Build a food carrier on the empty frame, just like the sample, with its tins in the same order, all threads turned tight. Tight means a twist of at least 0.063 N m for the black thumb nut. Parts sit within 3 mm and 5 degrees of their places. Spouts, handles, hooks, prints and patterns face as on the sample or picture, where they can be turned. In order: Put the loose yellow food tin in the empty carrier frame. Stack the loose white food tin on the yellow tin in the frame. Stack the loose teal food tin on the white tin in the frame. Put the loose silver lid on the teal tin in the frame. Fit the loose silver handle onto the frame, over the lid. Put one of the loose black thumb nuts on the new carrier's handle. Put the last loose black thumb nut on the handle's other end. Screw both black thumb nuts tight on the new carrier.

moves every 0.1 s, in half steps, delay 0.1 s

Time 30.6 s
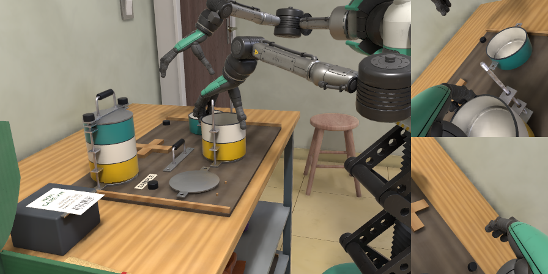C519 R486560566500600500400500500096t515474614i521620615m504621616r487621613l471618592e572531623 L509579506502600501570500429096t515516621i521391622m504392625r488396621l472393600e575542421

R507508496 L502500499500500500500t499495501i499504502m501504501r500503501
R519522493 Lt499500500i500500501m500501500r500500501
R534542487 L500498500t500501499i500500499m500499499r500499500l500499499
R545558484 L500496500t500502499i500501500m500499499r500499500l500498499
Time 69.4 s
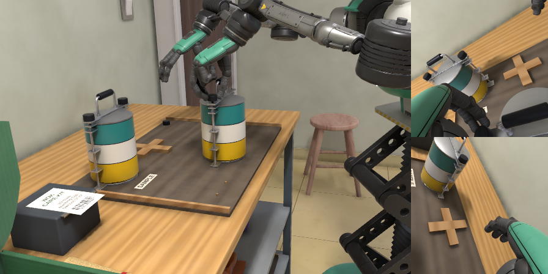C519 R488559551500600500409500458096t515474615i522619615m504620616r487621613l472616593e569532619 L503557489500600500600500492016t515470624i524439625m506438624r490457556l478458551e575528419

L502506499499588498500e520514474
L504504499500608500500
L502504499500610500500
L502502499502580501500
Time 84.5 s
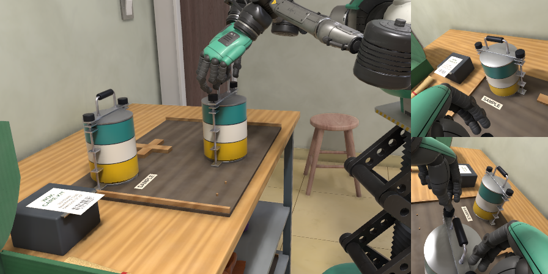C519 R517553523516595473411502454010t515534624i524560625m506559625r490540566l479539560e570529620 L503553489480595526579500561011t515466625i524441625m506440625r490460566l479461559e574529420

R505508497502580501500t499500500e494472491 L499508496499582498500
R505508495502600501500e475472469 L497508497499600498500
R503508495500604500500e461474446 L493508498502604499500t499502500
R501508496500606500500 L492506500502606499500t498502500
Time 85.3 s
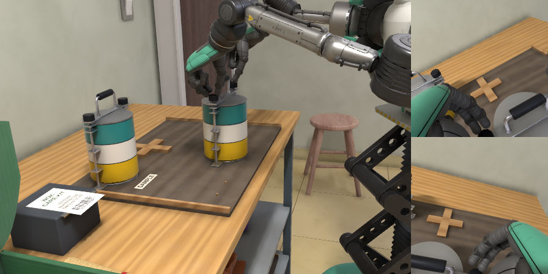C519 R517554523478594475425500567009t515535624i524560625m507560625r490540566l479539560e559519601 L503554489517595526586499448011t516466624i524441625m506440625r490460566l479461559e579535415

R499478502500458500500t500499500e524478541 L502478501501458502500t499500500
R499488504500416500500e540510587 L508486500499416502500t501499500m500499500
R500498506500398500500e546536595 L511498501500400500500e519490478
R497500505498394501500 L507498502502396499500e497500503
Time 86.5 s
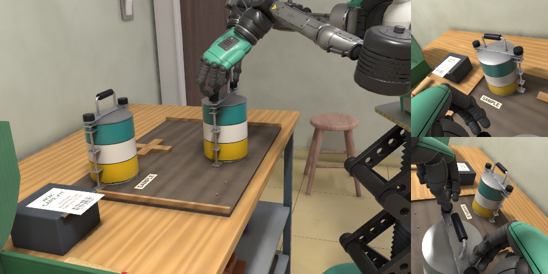C519 R517555523513595471407502463011t515533625i524560625m507560625r490540566l479539560e571524622 L503554489483595527585501552011t515466624i524441625m506441624r490460566l479461559e576531418

R503504495500602500500t501501500 L496510499501602498500
R501504496500606500500m499500500 L494508502501606498500
R503504495502606499500e445472403 L494508502501606498500m500500502
R502502493502600499500e454462397 L494504502502600499500
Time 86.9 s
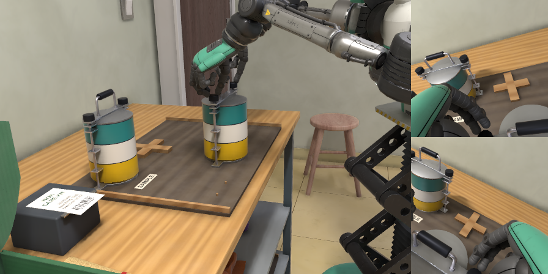C519 R517555523489595469406500534011t514534625i524560625m507560625r490540566l479539560e565518612 L503554489506595530599500483011t516466624i524441625m506440624r490460566l479461559e582534412

R500488494502564501500e477456430 L496492501502564499500
R499474496502518501500e498468476 L498478501502518499500m500499501
R499478502500464500500e518492537 L502478501502462499500
R499488504500420500500e535520584 L506486500501420502500m500500499
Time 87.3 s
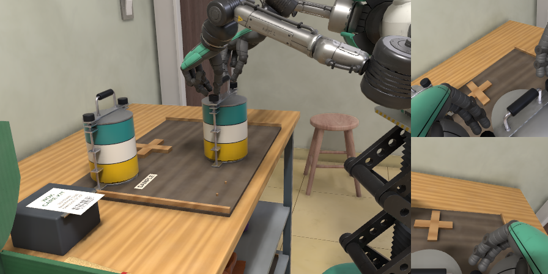C519 R516553522476595478431499572010t515534625i524560625m506560625r490540566l479539560e560511599 L502553489519595525581499441011t515466624i524441625m506440626r490460566l479461559e578535416

R500496506500398500500e544540596 L509498502498400501500e520492476
R497498505498394501500 L507496502500396500500e500500500
R495502503498396501500 L502502501502396499500
R494498502498398501500 L502500501500396500500
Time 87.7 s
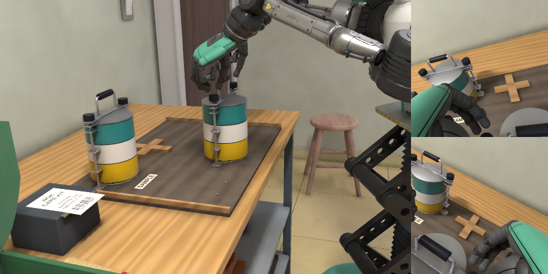C519 R517552523496595469401501515010t515534625i524560625m506560625r490540566l479539560e567517616 L503552489500595531600499503011t515466624i524441625m506440625r490460566l479461559e581533412

R494500502498406501500 L504502501498404501500
R496514501496440501500 L502514501498440501500
R498526501496482501500 L500528500499484498500
R502522499500534500500 L499524498499534498500e520508474
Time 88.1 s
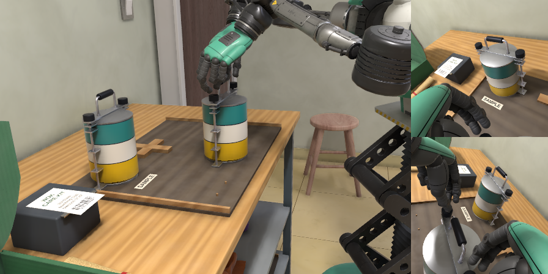C519 R517553523516595473411502454010t515534625i524560625m506560625r490540566l479539560e571523621 L503552489480595525579501561011t515466624i524441625m506440625r490460566l479461559e574531421

R506508498502574499500e498468492 L499512498499574498500e537508453
R507504496502596499500e483458474 L498510499499596498500e541514452
R503504495501604502500e466462449 L496510499501604498500
R500504494501606502500t500499500 L494510500501606498500m500499502
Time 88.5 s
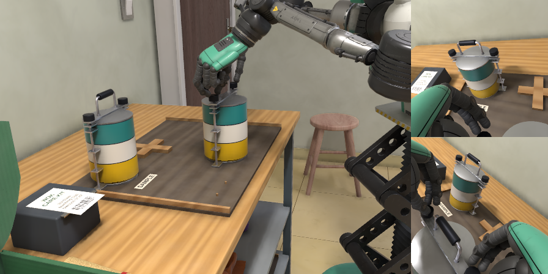C519 R517555523503595469400501495010t515535624i524560625m506560625r490540566l479539560e570519620 L503554489492595530597501522011t515466624i524441625m506440624r490460566l479461559e580533414

R500504494500606500500m501500500 L494508500501606498500
R500502494500602500500e450480398 L494506502502600499500
R501490496502568501500t501500500 L496494501502568499500
R499476496502524501500 L499480502502524499500
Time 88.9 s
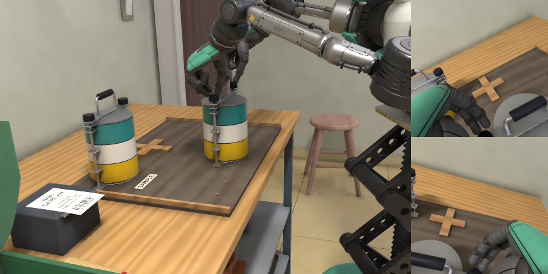C519 R517555523479594475424500565011t514534624i524560625m507560625r490540566l479539560e561513602 L503554489516595527587499450011t516467624i524441625m506441625r490460566l479461559e579536415

R498476501500468500500 L502476501500468500500
R501486504500424500500 L506486500500422500500
R502496508500400500500 L508496500501400502500m500501499
R498498507500392500500 L507498502501394502500e501498498
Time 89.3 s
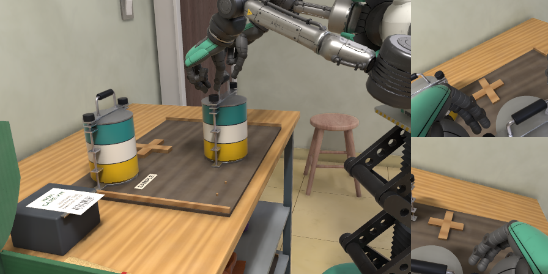C519 R516552522483595473415500552011t515534624i524560625m507560625r490540566l479539560e562513606 L503552489512595529593499464011t515466624i524441625m506440626r490460566l479461559e580534413

R493500504498390501500 L504500501500392500500
R492500502498394501500 L502502501499394498500
R494500502496404501500e516524523 L502502501500404500500
R498514501496440501500 L502514501500440500500
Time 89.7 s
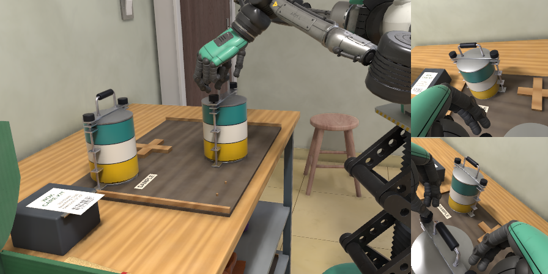C519 R517552523509595471403502477011t515534624i524560625m507560625r490540566l479539560e570521620 L503552489488595529592500540011t515466624i524441625m506441625r490460566l479461559e577533416

R500526500498484501500 L502526499499484498500
R502522499500536500500 L499524498499534498500
R503508497501574502500e499474496 L498514499499574498500m500499501
R505502497501596502500e483464474 L498514499499596498500m500498502
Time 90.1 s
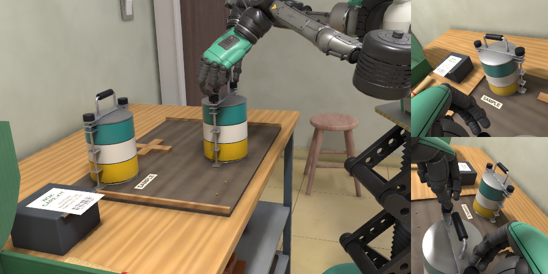C519 R517555523513595471407502462011t515533624i524560625m507560625r490540566l479539560e571523622 L503554489482595527584501554010t515466624i524441625m506442623r490460566l479461559e576533419

R503504495500604500500 L496512501499606498500m500497503
R501504496500608500500m499500500 L494512502501610498500
R501504496502608499500e446466401 L494512502501608498500
R500500494502602499500t501501500 L495510503501600498500m500496504
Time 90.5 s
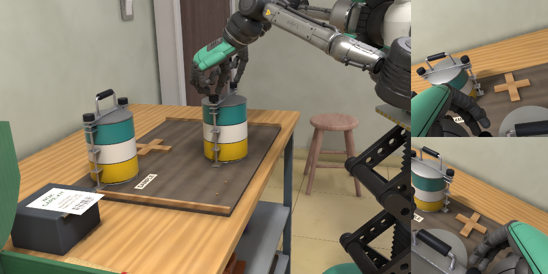C519 R517555523489595469406500534011t515533624i524560625m507560625r490540566l479539560e565517612 L503554489505595530599500483010t515466624i524441625m506443623r490460566l479461559e581536412

R501488496502564501500 L497496503502564499500m500494504
R501476498502524499500t500501500m500499500e492478471 L499484502502526499500m500493504
R500476500500506500500e502476491 L501480504e494494502
Lm500501499
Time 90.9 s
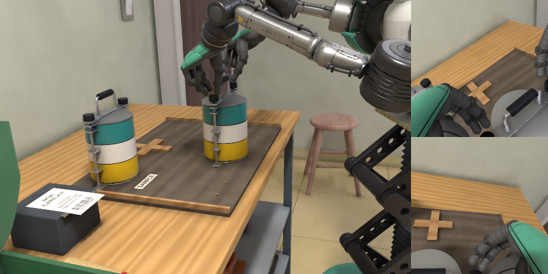C519 R516553523476594478432499573011t515534624i524560625m506560625r490540566l479539560e559511598 L502553489519595525580499440012t515466624i524441625m506438627r490460566l479461559e577537417

Lm500503498
hold
hold
hold
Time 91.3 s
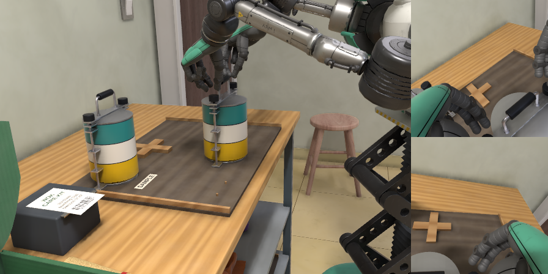C519 R516551523475594478433499574010t515534624i524560625m506559625r490540566l479539560e559510598 L503551489519595525580499440011t515466624i524441625m506440625r490460566l479461559e577536417

R501500502 L500500500
R501500502 L500500500
hold
hold
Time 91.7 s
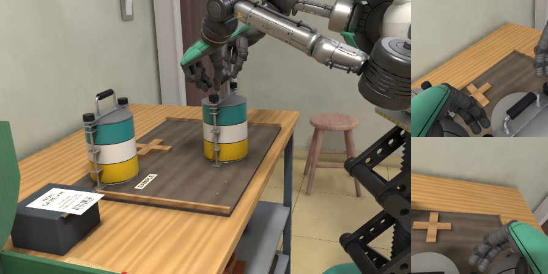C519 R516552523475594478433499574010t515534624i524560625m506559625r490540566l479539560e559510598 L503551489519595525580499440011t515466624i524441625m506440625r490460566l479461559e577536417

R502502501500456500500 L503502497500458500500
R504502501500414500500 L509502495500416500500
R505498505500396500500e550526601 L512498499501396502500e526496472
R503496503500392500500 L511496501500394500500e502502499
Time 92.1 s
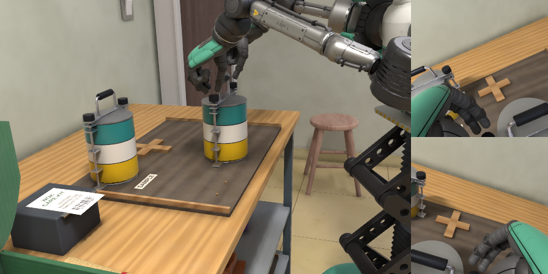C519 R517552522487595472410500543010t515534624i524560625m506559625r490540566l479539560e563513607 L503552488508595530597499475011t515466624i524441625m506440625r490460566l479461559e580535413

R499498502498392501500 L504500501502394499500
R494500502496398501500 L502502501500398500500
R492502500496408501500 L501502502499408498500
R496514499498442501500 L502516501499442498500
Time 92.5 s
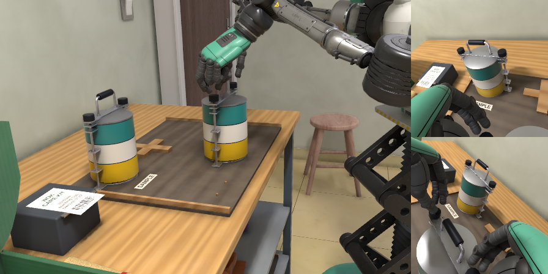C519 R518552522511595471405502469010t515534624i524560625m506559625r490540566l479539560e571519621 L503552489484594529588500547011t515466624i524441625m506440625r490460566l479461559e578534416

R498524501498484501500e503508505 L502528501498484499500
R504520499498536501500e503494503 L499522498498536499500e520508474
R508510498500574500500e494490491 L499510498499576498500e538506450
R507506496502596499500m501500500 L497510497499596498500e541512452
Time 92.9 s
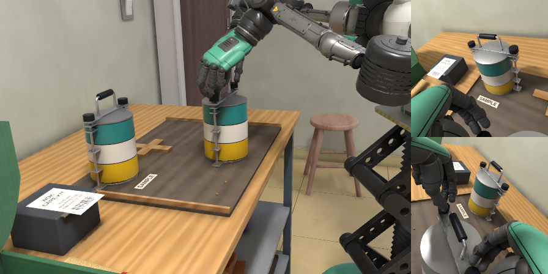C519 R518556523510595470405501470010t515535624i524560625m506560625r490540566l479539560e572521622 L503555489485595528589500546011t516466624i524441625m506440625r490460566l479461559e576535419

R503506495500606500500t500499500 L495510497500606500500e532516466
R503506495500610500500 L493510498500608500500
R502506493500610500500 L494510500502608499500t497501500
R502504493501602502500e451472395 L494506500502600499500
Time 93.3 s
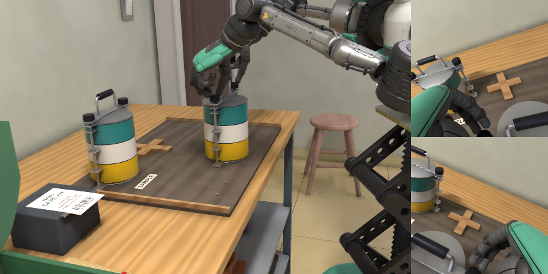C519 R518555523486595471410500544010t514534624i524560625m507560625r490540566l479539560e565516612 L504555489508595530596500473011t517465624i524441625m506440625r490460566l479461559e582537412

R498490494502564501500 L494492500502564499500m500501501
R497476497502518499500t501499501e498468476 L498480501500518500500t497501500
R498478501500460500500e522480537 L502480499500462500500t498500500
R501488504500416500500 L506488500500416500500t501500500
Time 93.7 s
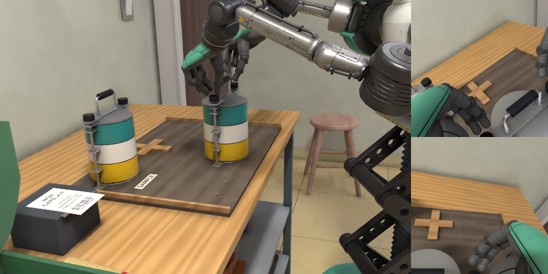C519 R517553522477595477429500570011t515533625i524560625m507560625r490540566l479539560e559511598 L503553488518595525583499444011t514466624i524441625m506440626r490460566l479461559e578538417

R500494506500392500500 L511494501501394502500e519500478
R497498505500386500500 L509500502500388500500m500500499e495506503
R493500504499390502500 L502502501502390499500e474496528
R492498502496398501500 L499498502500396500500
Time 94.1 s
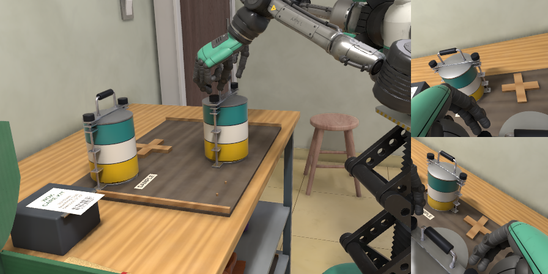C519 R518552522501595470400501501011t515533625i524560625m507560625r490540566l479539560e568515616 L504552488495595531599500516011t515466624i524441625m506441625r490460566l479461559e581537413

R496502501496414501500 L502504501500412500500
R498516501496450501500 L505518503500450500500
R500526500498494501500e503506505 L502528499499494498500
R503520497500544500500e502486499 L498520499499544498500e525508469
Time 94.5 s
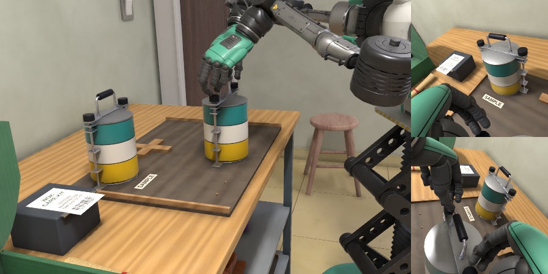C519 R518555523516595472411501454011t515533625i524560625m507560625r490540566l479539560e572521622 L503554489479594526579501561011t515466624i524441625m506441624r490460566l479461559e574536421

R505508497502580499500m499500501e494468487 L498516499499580496500m500498502e539508452
R505508497502598499500m499501501e476462465 L498514499499600496500e539512454
R503508497500606500500m499501501e461462438 L496514499499608498500m500496504
R501506498500610500500 L492514500500610500500m500494504
